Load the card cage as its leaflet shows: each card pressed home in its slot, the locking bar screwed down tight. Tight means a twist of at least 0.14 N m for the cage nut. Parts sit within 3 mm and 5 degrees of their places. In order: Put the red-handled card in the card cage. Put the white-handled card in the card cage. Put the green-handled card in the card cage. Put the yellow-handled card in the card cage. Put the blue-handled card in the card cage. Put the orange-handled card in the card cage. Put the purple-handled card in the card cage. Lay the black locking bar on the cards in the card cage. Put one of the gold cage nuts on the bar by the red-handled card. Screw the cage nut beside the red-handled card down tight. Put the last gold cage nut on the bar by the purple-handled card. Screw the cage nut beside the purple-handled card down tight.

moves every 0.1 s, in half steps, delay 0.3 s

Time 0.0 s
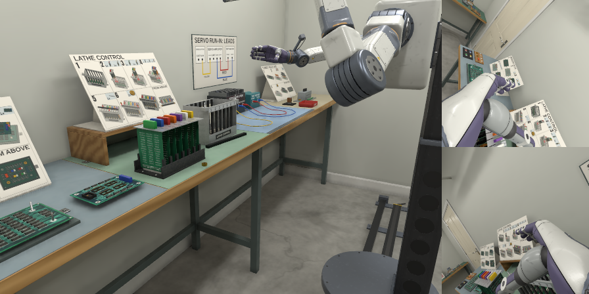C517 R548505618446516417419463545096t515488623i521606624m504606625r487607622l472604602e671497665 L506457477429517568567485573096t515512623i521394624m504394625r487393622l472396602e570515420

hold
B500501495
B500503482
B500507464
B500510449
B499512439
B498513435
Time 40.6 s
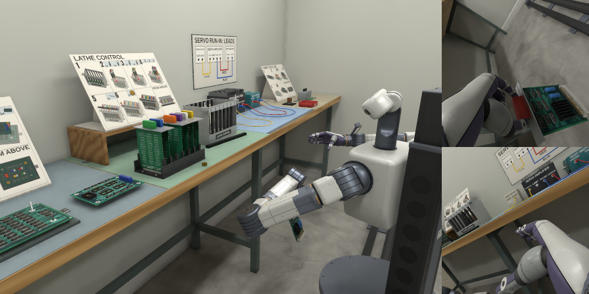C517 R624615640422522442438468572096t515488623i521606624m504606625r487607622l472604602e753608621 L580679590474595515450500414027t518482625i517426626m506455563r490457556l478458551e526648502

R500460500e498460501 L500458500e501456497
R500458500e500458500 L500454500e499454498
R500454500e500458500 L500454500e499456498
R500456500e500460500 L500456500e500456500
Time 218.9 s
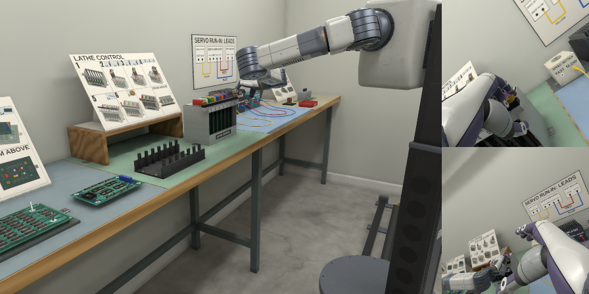C517 R624495640422523442438469572096t515488623i521606624m504606625r487607622l472604602e753486621 L519555621452582530570557456034t515485624i516418625m506457574r490460566l479461559e524511523

hold
L510500497i500510499
L514500496i499511499
L518500494
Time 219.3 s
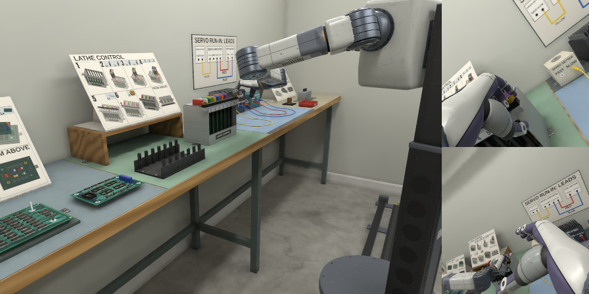C517 R624495640422523442438469572096t515488623i521606624m504606625r487607622l472604602e753486621 L519555622452582530569557456033t515485624i516419626m506457574r490460566l479461559e524511523

L515498491i499511499
L512496486
L508496481
L501498478i499504499e495492491
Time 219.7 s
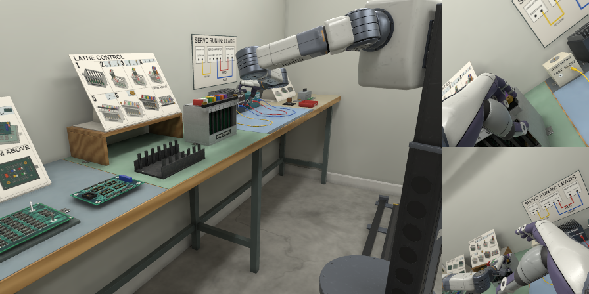C517 R624495640422523442438469572096t515488623i521606624m504606625r487607622l472604602e753486621 L521555622452582531569557456032t515485624i516421626m506457574r490460566l479461559e524511523

L498498478i499501499
L493498481i499496500
L491496485i500493501
L485500490i500493501
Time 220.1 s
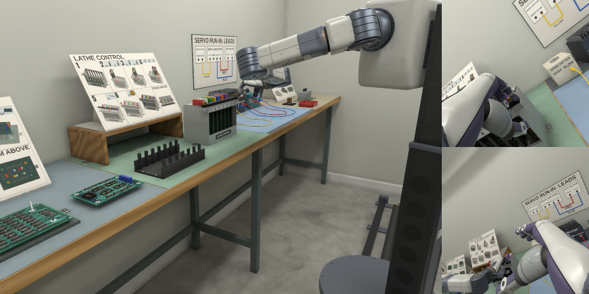C517 R625495640422523442438469572096t515488623i521606624m504606625r487607622l472604602e753486621 L524554619452582531569557456028t515485624i515429625m506457574r490460566l479461559e524510522

L480500498i500493501
L478504506i500492501
L478506513i500489501
L484508519i500487501
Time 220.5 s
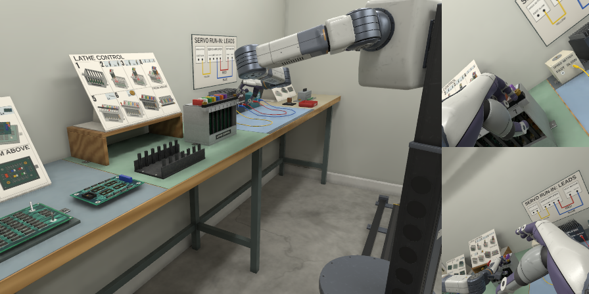C517 R625495640422523442438468572096t515488623i521606624m504606625r487607622l472604602e753486621 L522554616452582531569557456029t515485624i515427625m506457574r490460566l479461559e523510519

L491508524i500487501
L499506526i501489500
L506504522
L509502515i502500500
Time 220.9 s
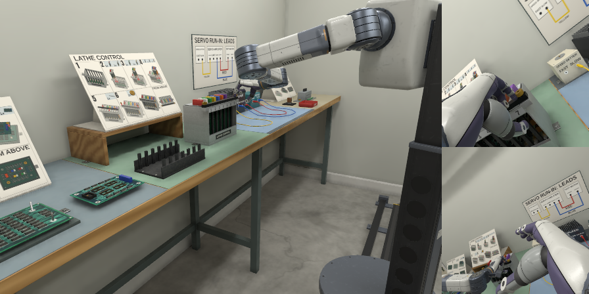C517 R625494639422523442438468572096t515488623i521606624m504606625r487607622l472604602e753486621 L519554616451582530570557457030t515485624i514424625m506457574r490460566l479461559e523510519

L510502508i501503500
L510500505i501505500
L514500503i500507500
L516498500i500508500
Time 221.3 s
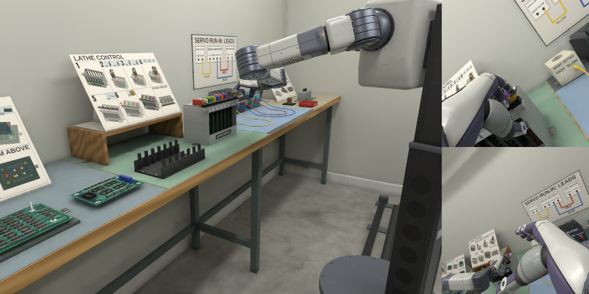C517 R625495640422523442438469572096t515488623i521606624m504606625r487607622l472604602e753486621 L519555621452582530569557456036t515485624i516413625m506457574r490460566l479461559e524511522

L518496494i499508500
L514494489i499509500
L510494485i499509499e497496495
L504496479i499508499e495492491
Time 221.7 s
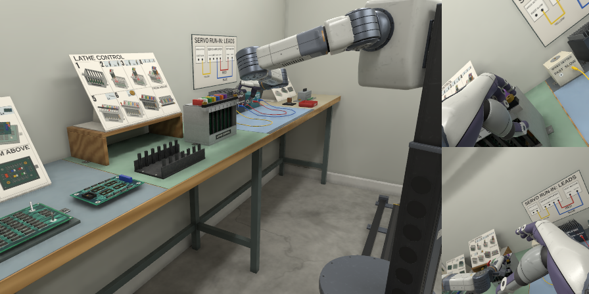C517 R624495640422523442438469572096t515488623i521606624m504606625r487607622l472604602e753486621 L521555621452582530570557456035t515485624i516414625m506457574r490460566l479461559e524511523

L497496476i498506499
L490498476
L485498479i498500500
L482500490i499497501
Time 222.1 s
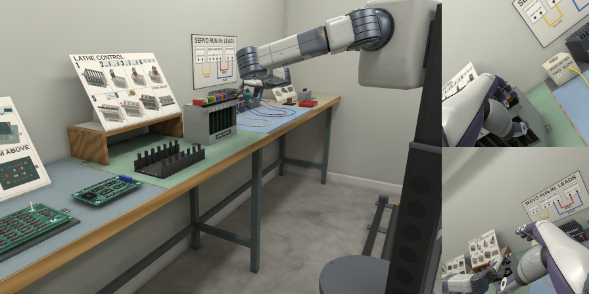C517 R625495640422523442438469572096t515488623i521606624m504606625r487607622l472604602e753486621 L524554619452582531569557455031t515485624i517423625m506457574r490460566l479461559e524510522

L481502500i499496501
L481504507i500494501
L481508511i500492501
L485508518i500491501
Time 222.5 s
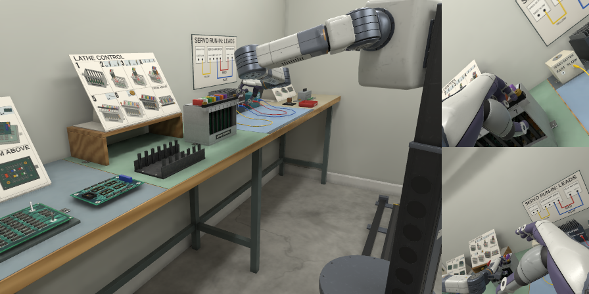C517 R624495639422523442438468572096t515488623i521606624m504606625r487607622l472604602e753486621 L522554616452582531569557456029t515485624i515427625m506457574r490460566l479461559e523510519

L490508522i501490501
L498508524i501491500
L506506522i502495500
L512502516i502500500
